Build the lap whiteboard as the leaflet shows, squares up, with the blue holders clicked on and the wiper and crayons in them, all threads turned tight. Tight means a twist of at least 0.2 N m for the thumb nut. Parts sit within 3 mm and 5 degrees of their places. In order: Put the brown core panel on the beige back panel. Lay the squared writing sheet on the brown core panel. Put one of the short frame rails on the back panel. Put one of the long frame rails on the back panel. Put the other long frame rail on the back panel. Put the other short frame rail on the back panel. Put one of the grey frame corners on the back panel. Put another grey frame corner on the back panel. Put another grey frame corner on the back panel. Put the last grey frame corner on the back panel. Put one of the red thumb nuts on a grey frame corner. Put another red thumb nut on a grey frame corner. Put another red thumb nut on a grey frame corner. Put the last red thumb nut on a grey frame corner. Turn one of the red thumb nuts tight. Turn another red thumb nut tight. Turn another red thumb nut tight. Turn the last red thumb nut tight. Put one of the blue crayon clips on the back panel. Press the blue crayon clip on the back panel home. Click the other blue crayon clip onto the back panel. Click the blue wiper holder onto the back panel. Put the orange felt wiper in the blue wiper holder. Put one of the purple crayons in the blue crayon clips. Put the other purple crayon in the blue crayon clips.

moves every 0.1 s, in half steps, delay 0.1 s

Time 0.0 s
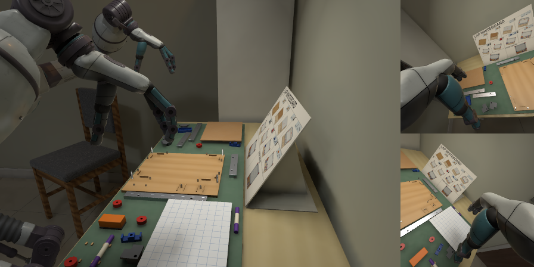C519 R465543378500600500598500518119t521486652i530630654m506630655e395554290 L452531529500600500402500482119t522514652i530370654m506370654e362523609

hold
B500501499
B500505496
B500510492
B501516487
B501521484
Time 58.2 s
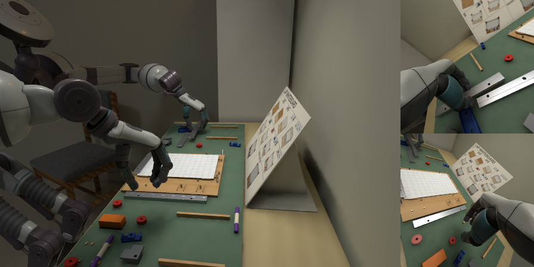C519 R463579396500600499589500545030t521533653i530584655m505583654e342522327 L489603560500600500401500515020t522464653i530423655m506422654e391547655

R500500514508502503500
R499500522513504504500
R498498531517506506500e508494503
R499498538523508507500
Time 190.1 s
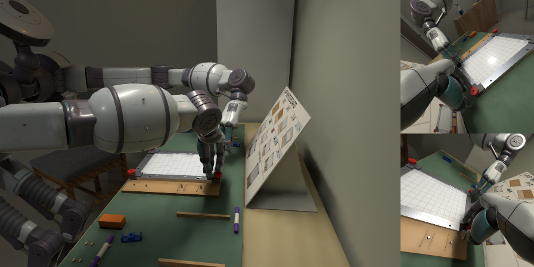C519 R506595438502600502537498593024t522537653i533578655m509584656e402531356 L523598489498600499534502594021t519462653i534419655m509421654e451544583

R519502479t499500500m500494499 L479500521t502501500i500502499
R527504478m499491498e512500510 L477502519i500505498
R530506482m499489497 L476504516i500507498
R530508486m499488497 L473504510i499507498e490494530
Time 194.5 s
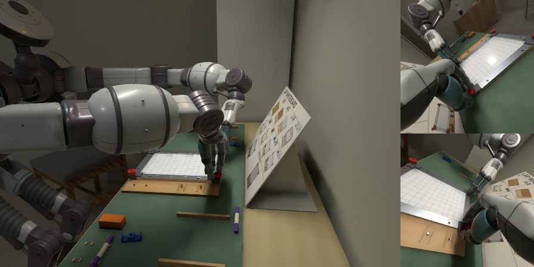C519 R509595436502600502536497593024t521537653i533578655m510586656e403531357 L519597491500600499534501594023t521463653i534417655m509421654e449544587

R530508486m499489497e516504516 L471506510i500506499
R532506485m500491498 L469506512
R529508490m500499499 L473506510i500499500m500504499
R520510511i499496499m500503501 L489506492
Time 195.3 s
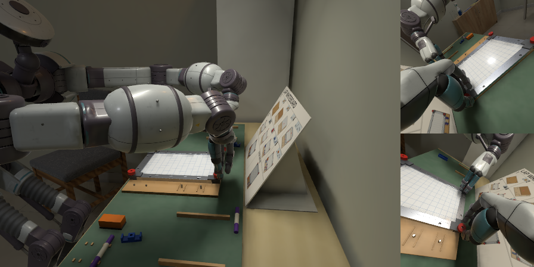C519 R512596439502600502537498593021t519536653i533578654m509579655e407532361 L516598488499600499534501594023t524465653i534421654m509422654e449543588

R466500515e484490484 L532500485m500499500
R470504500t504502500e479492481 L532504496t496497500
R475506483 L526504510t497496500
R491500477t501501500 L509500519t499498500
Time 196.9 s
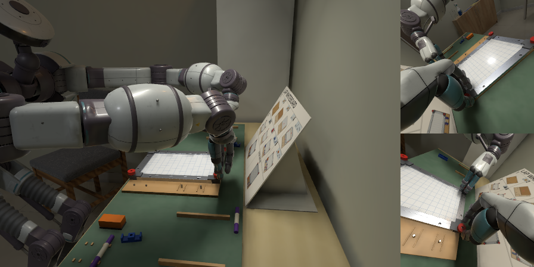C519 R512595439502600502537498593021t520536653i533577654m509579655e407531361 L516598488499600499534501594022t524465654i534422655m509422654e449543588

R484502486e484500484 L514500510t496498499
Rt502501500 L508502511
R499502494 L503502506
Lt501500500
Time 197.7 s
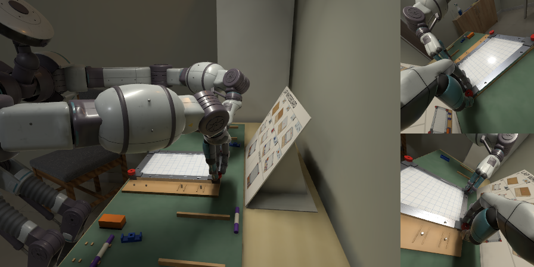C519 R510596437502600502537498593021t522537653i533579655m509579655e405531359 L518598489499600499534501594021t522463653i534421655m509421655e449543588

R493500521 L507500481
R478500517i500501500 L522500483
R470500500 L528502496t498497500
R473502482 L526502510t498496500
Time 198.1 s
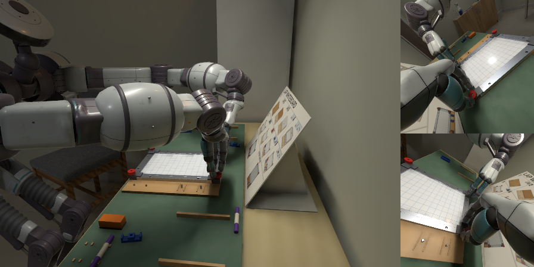C519 R507595440502600501537498593022t521536653i533579654m509579655e404531358 L521598487499600499534501594023t522464653i534421655m509421655e451544583

R491500477e488498488 L509502521t499498500
R507500479e498496498 L493500519
R520502481 L480502519t500501500
R525504478m499493498 L476504519i499504499
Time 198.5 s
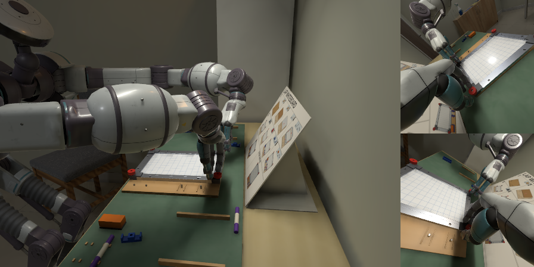C519 R507595437502600502536497593025t522537653i533579654m510585656e402531357 L521598490499600499534502594023t521462654i534417656m509421655e450544586

R528506482m499491497 L472506516i499506498
R530508486m499490497 L471504510i499506498
R533506487i500498500m499491497 L471506510e490498528
R529508490m500499500 L475506510i500499500m501504499e491496523
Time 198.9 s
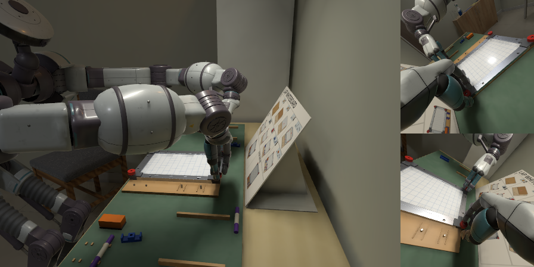C519 R513595434502600503537497593021t522537653i534582655m509576653e405532360 L515597492500600498534501594022t521463654i533423654m509418655e448544592

R520508511i499496500m500503501 L487506492m501504499e499498504
R506508531i499496500 L500506472m500504499e509500479
R488506532i499498500 L518504469m500503499e515500464
R473500520i500499500 L530500482m499500500e513500464
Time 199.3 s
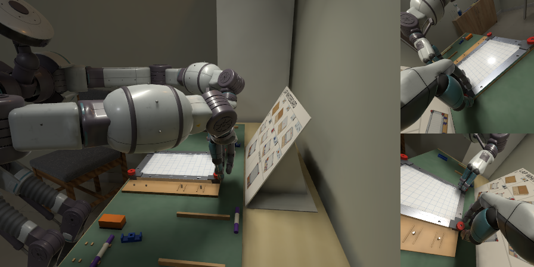C519 R514596438501600502537498593021t521537653i533578655m509578654e408532362 L515598488499600499534501594022t523464654i533422654m509422654e448544590

R465498513i500501500 L532498485m500499500e513500462
R464500515 L532500485t496497499e513498462
R468504501 L532504496
R475506483 L528504512t497495498
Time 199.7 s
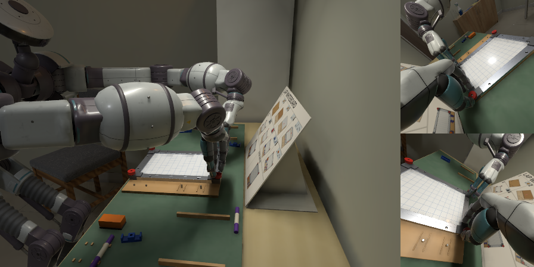C519 R507596440502600501537498593021t521537653i533578655m509578654e404531358 L521598487499600499534501594022t521464654i533422654m509422654e451544583

R493500477e488500488 L509500519t499498499
R507500479e498498498 L491498520t501500500
R519502479m500495499 L478500519
R525502478m500493498 L476502519
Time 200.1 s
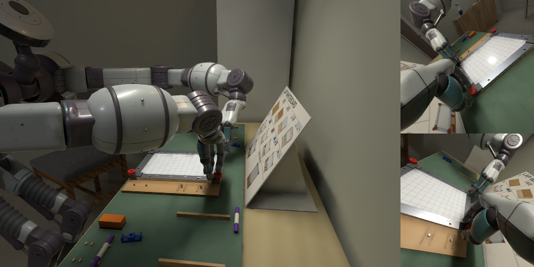C519 R507595437502600502536497593024t522537653i533579655m509585656e403531357 L520598490499600499534501594022t521462653i533418655m509421654e450544586

R528506482m500491498 L474506514i500504499
R530508486m500490497 L471506510i501504500
R533506487m499491497 L469506512
R529508490m500499499 L473506510i500500501e490498526
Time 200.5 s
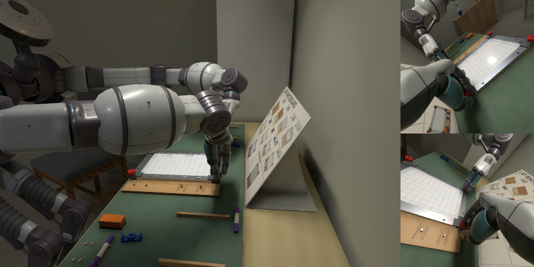C519 R513595434502600503537497593021t522537653i534582655m509576653e405532359 L515597492500600499534501594022t521463653i534422655m509419655e448544592

R520510511i499496499m500503501 L487508492m500504499e500496502
R506508529 L502506469m500503500e509500477
R488508532 L518506467e515498464
R476502518e486488488 L528500484m500500501
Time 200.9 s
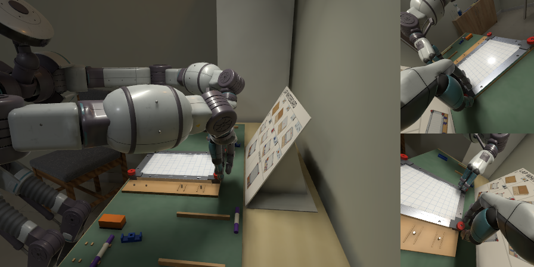C519 R514596438501600502537498593020t521537653i533577654m509578654e408532362 L514598488499600499534501594021t524464653i534422655m509422654e448544590

R475498497i500501500e481492482 L523500503i500500499m500499500
R484498488e486496486 L516500512t495499500
R494504487 Lt496499500
Lt497499500i500499500
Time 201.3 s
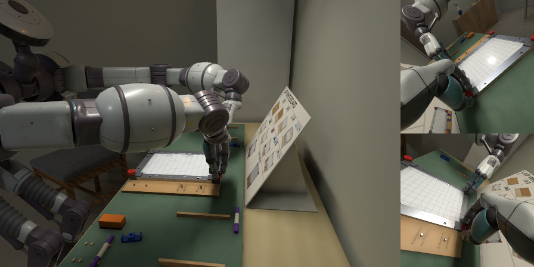C519 R510596437502600502537498593021t521537653i533579654m509579654e405531359 L518599490499600499534501594021t521463653i534422654m509421654e449544588

Lt499500500
Lt501500500
hold
R503502508 L497500492
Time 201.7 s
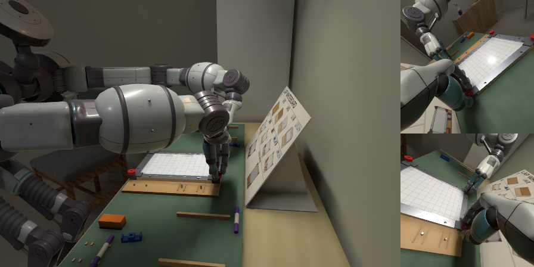C519 R510596437502600502537498593021t522537653i533579654m509579654e405531359 L518598490499600499534501594021t521463653i534421654m509421654e449543588

R506500517 L498500484
R495500521i500500501 L507500479
R480500517 L522500481
R470502502 L527500494t499496499
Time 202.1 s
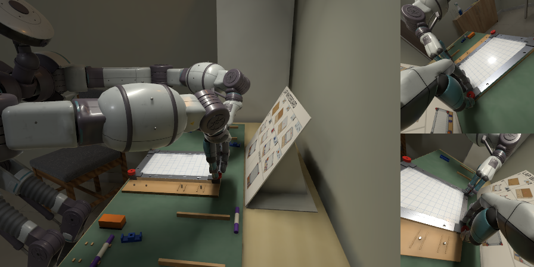C519 R509596440502600502537498593024t521534654i533579655m509579654e405531359 L519598487499600499534501594024t522466654i534421654m509421654e450544584

R472502486t501504499i500500499e479494479 L526502510t499496499
R489500479t500502499i500500499 L511502519
R507498481t500501500 L493500519t500499500
R520500481t500499500 L480500519t500501500
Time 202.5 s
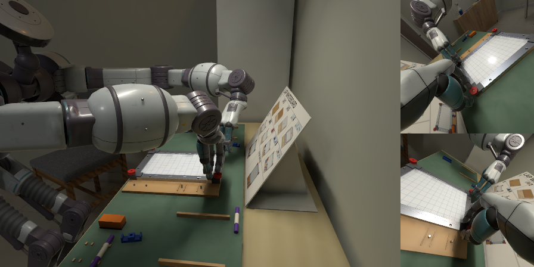C519 R506596438502600502537498593022t522538653i533579654m510583656e402531357 L522598489499600499534501594022t521462653i534419655m509421654e450544584

R525502478m499494498 L476504518t500501500i500502500
R528504482m499493498 L474506514i500503500
R529506488m499492498 L471506510i500503500e488500530
R531506488m499493498 L471504510i500502500e490496528
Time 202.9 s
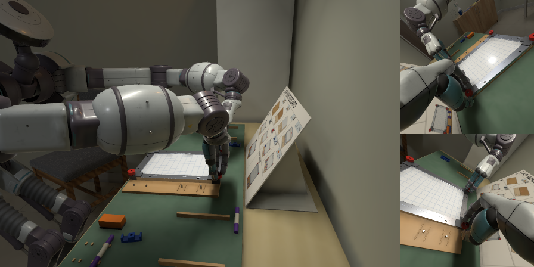C519 R511595435502600503537497593022t521537653i534581655m509578654e405532359 L517598491500600499534501594023t521463653i534421655m509419655e448544590

R529508490m500499500 L471504510500502502500e490496526
R519508507i499497500m500502500 L485508494i500499500m500502500
R508508527m501503501 L500506472i500499500m500502500
R488506532i500499500e505490503 L518504467
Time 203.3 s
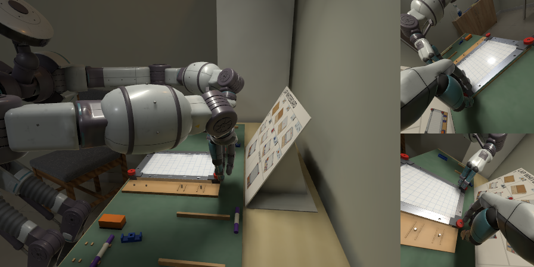C519 R515596437501600502537498593021t521537653i533578654m509578654e408533362 L513598490499600498535502594021t521463653i534421655m509421654e448544591

R473500520e490490489 L528500482
R465496513i500501500e483492482 L524498501t498499500m500499500
R466500515e481494482 L516500512t494499500
R470504502e479494481 Lt494498500
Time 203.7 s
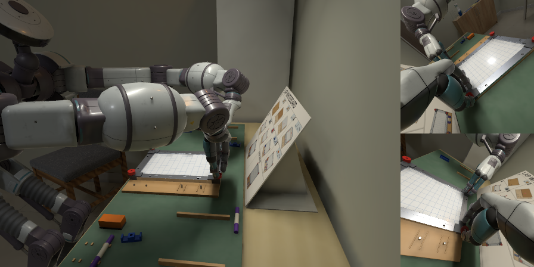C519 R509596440502600501537498593022t520536653i533579654m509579654e405531359 L517598489499600499535502594022t522463653i534421655m509421654e449544587

R476502487t502502500
R489500479t501501500 Lt500499500
R505500477 L500500500t501500500
R519502479t499500500m499497499
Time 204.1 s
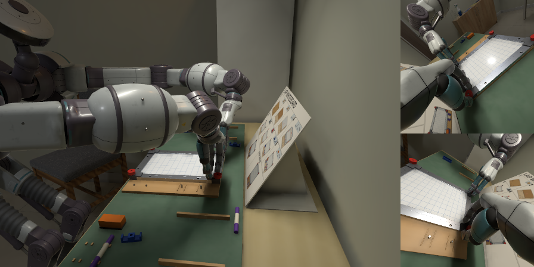C519 R506595438502600502537497593024t522537653i533579654m510584656e402531357 L518598489499600499535502594021t520462653i534421655m509421654e449544587

R527504480
R530504482m499492497
R530504486m499492498
R531504488i500498500
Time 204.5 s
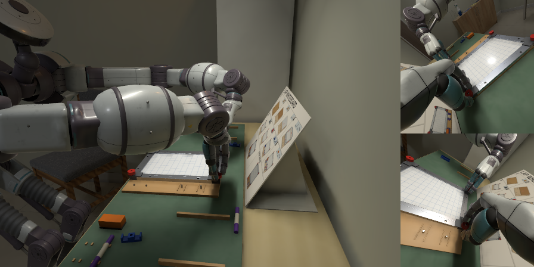C519 R511595435502600502536497593022t521537653i534582655m509578654e405532359 L518598489499600499535502594021t521463653i534421655m509421654e449544587

R529506490m500500501e519500518
R519508507i500497499m500502500e516496516
R506508527m501503500e512494512
R488506532i499499500m500502500e500492502
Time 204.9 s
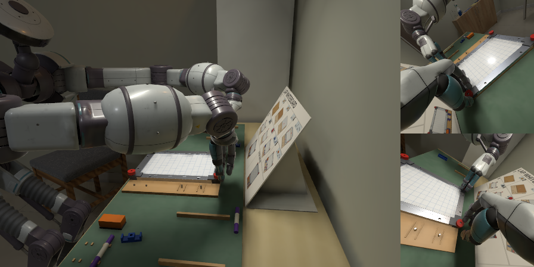C519 R515596436501600502537497593020t521537653i534577654m509578654e408532362 L518598489499600499535502594021t521463653i534421655m509421654e449544587

R473502522
R465498513i500501500
R466500515t503501500i500501500
R468502505
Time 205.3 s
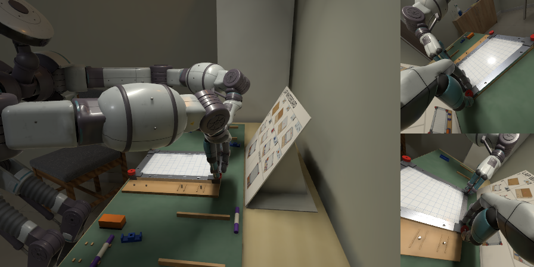C519 R509596440502600502537498593022t519536653i533578654m509579654e405531359 L518598489499600499535502594021t521463653i534421655m509421654e449544587

R474502488t504502500
R489502477t501500500
R507500477e500502498
R520502481t499500500e505500505
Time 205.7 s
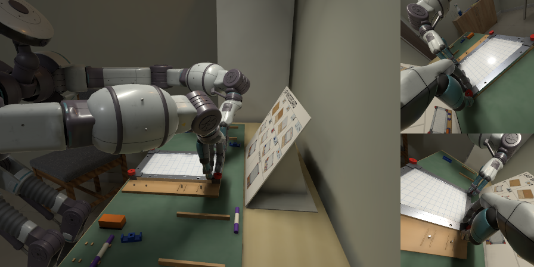C519 R506595438502600502537497593024t522537653i533579654m509583655e402531356 L518598490499600499535502594021t521463653i534421655m509421654e449544587

R526504482m500495499e512502510
R521504491m500493498e514502512
R513506504e514502512
R507504507m500494499e509498509
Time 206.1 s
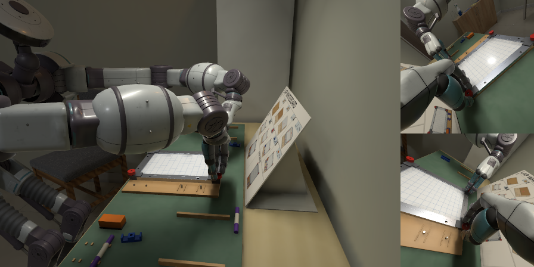C519 R510595436502600502537497593022t522537653i533579654m509580654e404531358 L518598489499600499535502594021t521463653i534421655m509421654e449544587

Rm500495499
hold
hold
R500498498502474500500t500498500i500502500m499500500 L500496500498474500500t501501500i500499500m500499500
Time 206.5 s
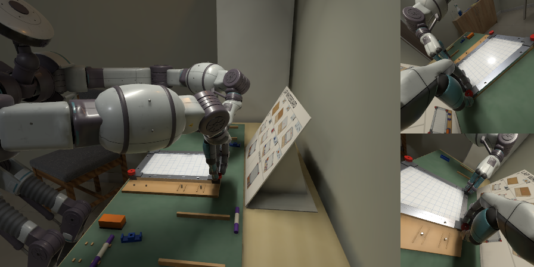C519 R510596437502600502537498593020t522537653i533579654m510577654e405531359 L518598489499600499535502594021t521463653i534421655m509421654e449544587

R499494496504452499500m499501500 L500492502496448501500t501502500i500498500m500498500e476490562
R500500498504452499500m499501499 L499492504496430501500e471480577
R500506500502466500500m500502499 L496494501496424499500t500502500e468458575
R500510500500478502500m500502500 L496498499498424498500
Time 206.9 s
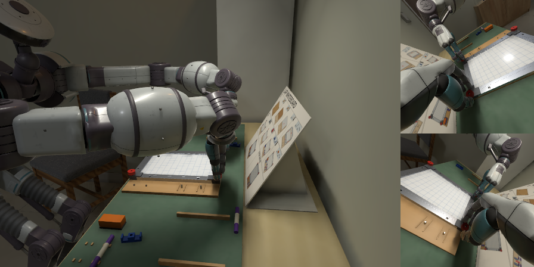C519 R510596436502600504508495600024t521535653i533580654m508579653e410536364 L518598490499600497492503600025t521464653i534419655m509419654e444540600

R502504498m501502501 L496496499498428498500e476442546
R500504500498496500500m501502501 L496500499498432498500
L498498500498436498500
L498500500500438498500
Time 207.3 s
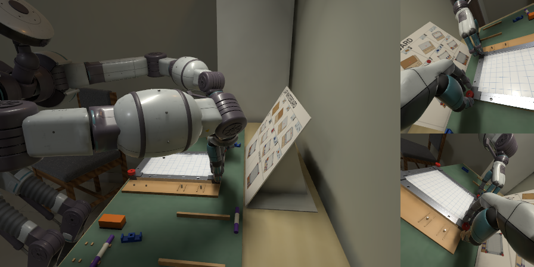C519 R510596436501600504503496600025t521535653i533581654m509581654e411537365 L517597490501600497446503584026t521465653i534419655m509419654e440529607

L498500498500440498500e498494502
L497502496500446498500e502522500
Ri501500500 L500510498500458498500
L502512500500474498500
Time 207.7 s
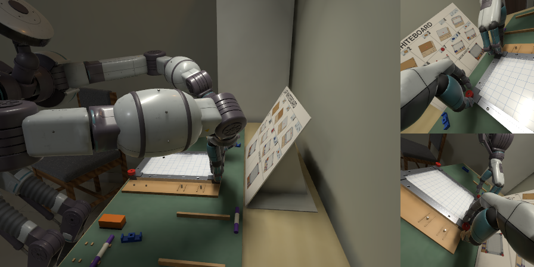C519 R510597436501600504503496600025t521535653i534581654m509581654e411537365 L517598489502600497419503558026t521465653i534419655m509419654e440530607

Rm499500501 L500508500502488498500
L500504500502494500500
Ri499500500
L500500498500500500500
